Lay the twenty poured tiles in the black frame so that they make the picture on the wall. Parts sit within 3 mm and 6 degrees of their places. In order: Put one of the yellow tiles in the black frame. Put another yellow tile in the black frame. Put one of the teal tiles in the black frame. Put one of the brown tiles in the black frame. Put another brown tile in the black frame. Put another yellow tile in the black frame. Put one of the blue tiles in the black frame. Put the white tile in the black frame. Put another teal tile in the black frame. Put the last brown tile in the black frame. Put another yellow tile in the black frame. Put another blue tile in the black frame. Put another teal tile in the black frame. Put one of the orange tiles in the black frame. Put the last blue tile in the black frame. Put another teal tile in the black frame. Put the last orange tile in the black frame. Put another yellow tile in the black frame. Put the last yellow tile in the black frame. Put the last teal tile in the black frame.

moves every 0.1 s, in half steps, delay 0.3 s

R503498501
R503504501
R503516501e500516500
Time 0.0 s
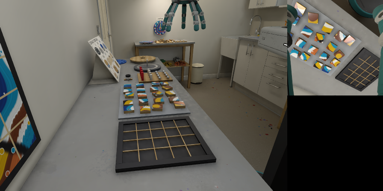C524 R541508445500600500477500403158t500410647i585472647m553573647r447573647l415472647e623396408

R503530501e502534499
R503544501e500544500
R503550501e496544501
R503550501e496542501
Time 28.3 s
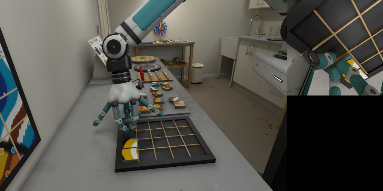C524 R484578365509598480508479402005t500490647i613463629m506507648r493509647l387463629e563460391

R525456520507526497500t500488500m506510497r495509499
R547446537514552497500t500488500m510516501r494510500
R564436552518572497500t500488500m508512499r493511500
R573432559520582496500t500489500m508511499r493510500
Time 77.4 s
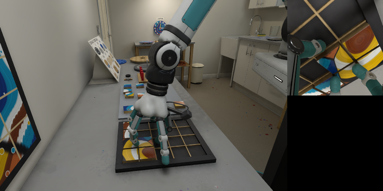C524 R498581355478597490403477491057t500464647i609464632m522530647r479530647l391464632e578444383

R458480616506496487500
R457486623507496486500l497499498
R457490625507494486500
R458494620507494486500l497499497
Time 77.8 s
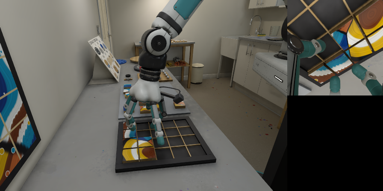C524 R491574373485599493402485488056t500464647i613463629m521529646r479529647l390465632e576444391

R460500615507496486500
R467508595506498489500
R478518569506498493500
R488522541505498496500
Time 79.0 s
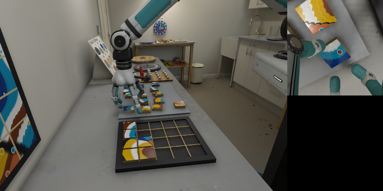C524 R479578409500600500402500483056t500464647i613463629m521529646r479529647l387463629e564458405

R501520502
R503514501
R503508501
R503504501
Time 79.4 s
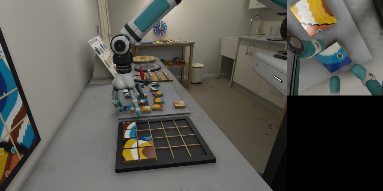C524 R479583409500600500402500483056t500464647i613463629m521529646r479529647l387463629e562461406

R503500501
hold
hold
hold
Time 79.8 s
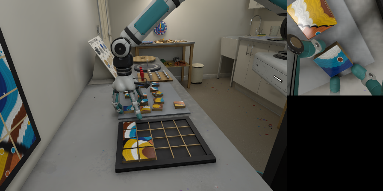C524 R479584409500600500402500483056t500464647i613463629m521529646r479529647l387463629e562462406

Rt500503499m499499500r501499500
Rt500506499m498496500r503496500
Rt500506500
Rm498497500r503496500
Rt500499500m499499500r503496500
Rt500502499i499500501r501498499l502500501
R503494501i498501502l504501503
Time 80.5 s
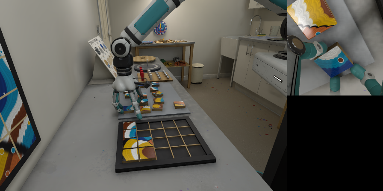C524 R479584409500600500402500483048t500468647i613463629m519526647r481526647l387463629e562462406

R503478501t500505498i497501502m499498499l505502504
R506462493499500503500t500504499i497501502l503501503
R520462460497502508500i498501502
R536472419494504511500i497501503r501498500l502501502
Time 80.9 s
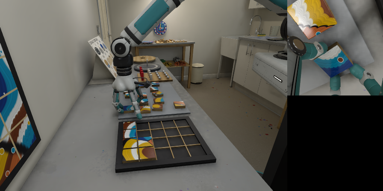C524 R479583409500600500402500483048t500468647i611464631m519526647r481526646l391464632e562461405

R549482390493506514500
R552490382493506516500i498500501l502501502
R554494386493506516500
R550496394491506514500
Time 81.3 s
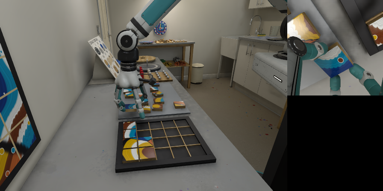C524 R486577391491600496401491486047t500469647i607465634m519526646r482526647l393465634e570451399

R541498413492504512500i499501501
R530500436495504509500
R518506465495502504500
R507510486
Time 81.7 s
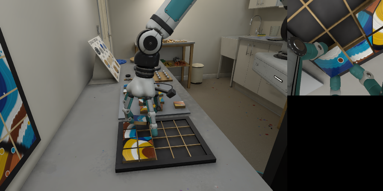C524 R495576370481598492402480491047t500469647i607465634m519526646r482526647l394466635e578443390

hold
hold
hold
Rm500498500r500497499
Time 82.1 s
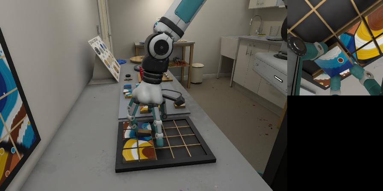C524 R496578366480598491403479491047t500469647i606466635m519526646r482526647l394466635e578443388

hold
hold
R503498503
hold
hold
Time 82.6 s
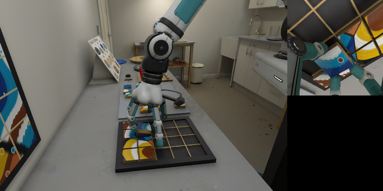C524 R496578366480598491403479491047t500469647i606466635m519526647r481525647l394466635e578443388

hold
R501506502502498499500
R500514500
R502516499
R503512501
R503506501
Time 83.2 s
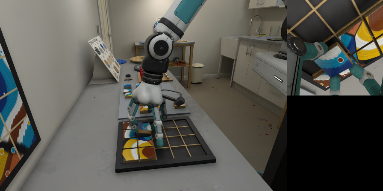C524 R496579366481598491403480490047t500469647i606466635m519526647r481525647l394466635e577444388

R503502503
R504500505
R505500507
hold
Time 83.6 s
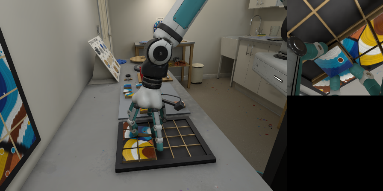C524 R496582366481598492403480490047t500469647i606466635m519526647r481525647l394466635e576445388

hold
Rt500502499r500498499
Rt500501500m500499500r500499500
Rt500499500m500501500r499500500
Rr499501500
Rt500499500m501501500
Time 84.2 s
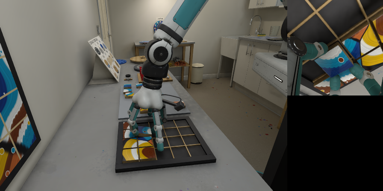C524 R496582367481598491403480490047t500469647i606466635m519526647r482525647l394466635e576445388

Rt500499500m501501500r499501500
Rt500497500m502502500r498503500
Rt500497500
hold
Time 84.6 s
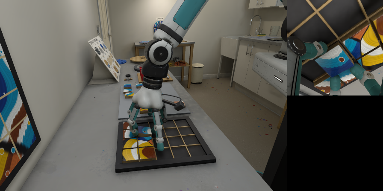C524 R497582367481598492403480490050t500467647i606466635m520527647r481527647l394466635e576445388

Ri503499498l497499498
R503494501
R503480503500498500500
R503464514502494499500i502499498l498499498
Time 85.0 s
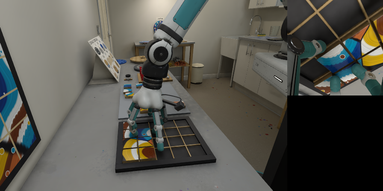C524 R497582367481598492403480490056t500464647i606466635m521529647r479529647l393466635e576445388

R498462550504482500500i503499497l496499497
R496470588508466499500i503499497
R494480614510454498500l496499496
R492486626512450497500i504499496l497499497
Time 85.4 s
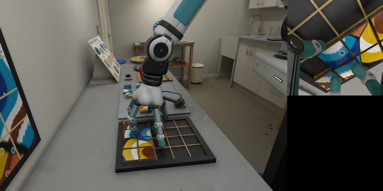C524 R497577371481598492403480484056t500464647i609465633m521529647r479529647l392465633e579442391

R494490630512448497500
R494490630512448497500
R494492630509448496500i502499498
R494494630509448496500
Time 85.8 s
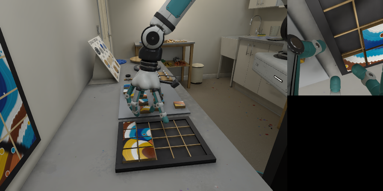C524 R495574393485599493413484454056t500464647i609465633m521529647r479529647l388464630e578442402

R494496630509446496500
R494494630509446496500i504498496
R494496630509448496500
R494496630507448497500
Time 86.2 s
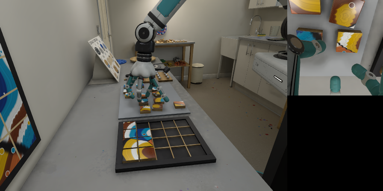C524 R494573421490599495436490424056t500464647i609465633m521529647r479529647l387464629e576445413

R494498630507446495500i504499496
R495500629507448495500
R494504621505450496500
R494506610505454496500
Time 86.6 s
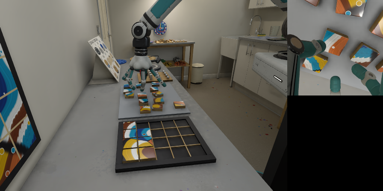C524 R492572449495600497470496405056t500464647i610464631m521529647r479529647l387464629e573451425

R497512585505466496500
R499518556503476497500
R500520528502488499500
R501516508
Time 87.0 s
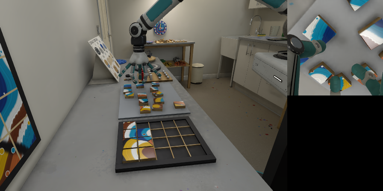C524 R491574475500600499507499400056t500464647i611464631m521529647r479529647l387464629e570461436

R502508499
hold
hold
hold
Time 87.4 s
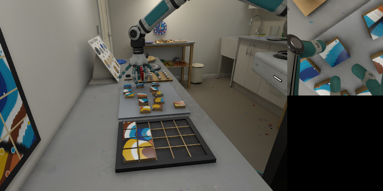C524 R491578479500600500513500401056t500464647i611464631m521529647r479529647l387464629e569464438

hold
hold
R501498497
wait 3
R502508499
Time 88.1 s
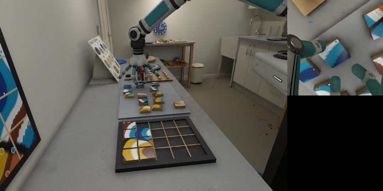C524 R490578479500600500512500401056t500464647i611464631m521529647r479529647l387464629e569464438

R502518499
R502522499
R502520499
R503516501
R503510501
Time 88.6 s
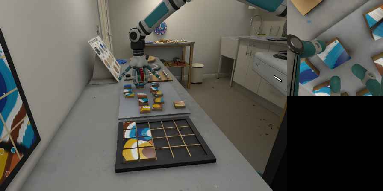C524 R490581478500600500512500401056t500464647i611464631m521529647r479529647l387464629e568466438

hold
hold
hold
R502498499t500504500i502499498m497496500r502497500
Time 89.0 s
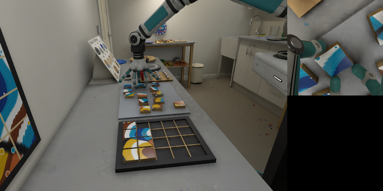C524 R490584479500600500512500401056t500464647i611464631m521529647r479529647l387464629e567467438

Rt500506500m496495500r503495500
Rt500506500
Rt500506500m496495500r503495500
Rt500503499m499498499r501498499
Rt500503498i500501500m499497498l503501502
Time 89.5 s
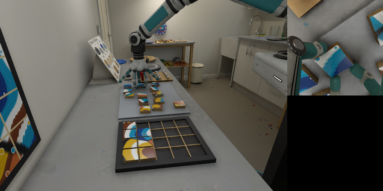C524 R490584478500600500512500401047t500469648i611464631m518526648r481526647l387464629e567467438

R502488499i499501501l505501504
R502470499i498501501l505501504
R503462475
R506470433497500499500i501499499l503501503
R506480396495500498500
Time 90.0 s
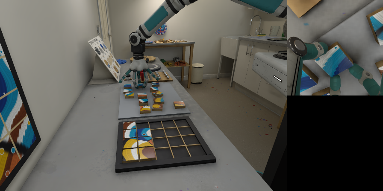C524 R490582478500600500512500401047t500469647i609465633m518525647r481526647l391465632e568465438

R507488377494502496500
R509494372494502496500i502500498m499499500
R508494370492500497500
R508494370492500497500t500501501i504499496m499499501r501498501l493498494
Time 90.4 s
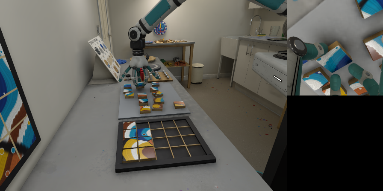C524 R491577463501600498512498401044t500471646i608465634m517524646r482525646l394465635e569458429

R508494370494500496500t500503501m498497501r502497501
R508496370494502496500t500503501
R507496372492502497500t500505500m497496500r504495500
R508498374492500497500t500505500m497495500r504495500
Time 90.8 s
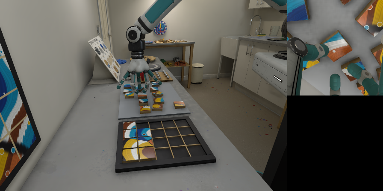C524 R492576435504600494511493401042t500472646i607466635m517523646r482524647l391465633e570452417

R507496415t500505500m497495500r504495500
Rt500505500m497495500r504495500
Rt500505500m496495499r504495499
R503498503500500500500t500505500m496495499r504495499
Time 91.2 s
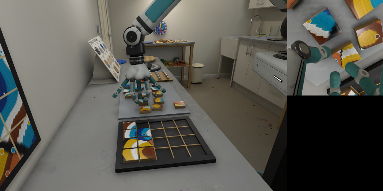C524 R494576406506599490511489401029t500478647i608465633m513518647r486519647l387464629e570450407

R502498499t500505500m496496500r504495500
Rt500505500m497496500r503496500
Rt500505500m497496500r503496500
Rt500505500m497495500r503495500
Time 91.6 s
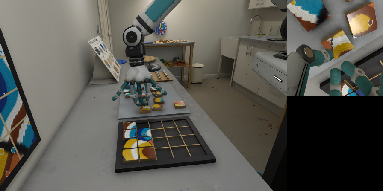C524 R494576406506599490511489401017t500484647i608465633m510513646r490514647l387464629e570450407

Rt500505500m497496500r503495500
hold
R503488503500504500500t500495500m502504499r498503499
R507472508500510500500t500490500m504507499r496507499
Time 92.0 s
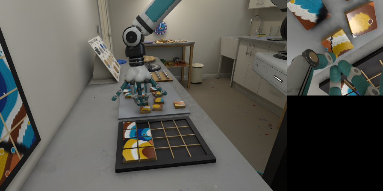C524 R494576406506599490511489401005t500490647i608465633m507508647r493509648l387464629e570450407

R518458523504530499500t500487500m506510499r494510499
R532448541507558497500t500488500m507511500r493511500
R543440554509578496500t500488500m507511501r493511500
R549434562509590496500t500489500m507511501r493510500
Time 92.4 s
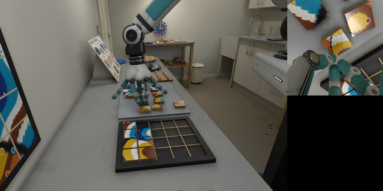C524 R495571408506599490500490400017t500483647i608465633m510512646r490513647l387464629e573447407

R550432566510594498500t500489500m507510500r493510500
R550434566510596498500t500492500
R547438563508592499500
R543442560506588500500m502502500
